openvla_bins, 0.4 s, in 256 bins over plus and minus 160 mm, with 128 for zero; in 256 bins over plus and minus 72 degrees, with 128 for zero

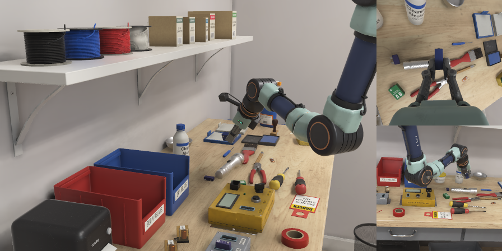R 149 36 1390, -30 61 73, 52 -54 66, 16. Base. Camera 517, 0 -97 -26

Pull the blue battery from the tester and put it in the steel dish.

128 128 128 128 128 128 3 194 70 128
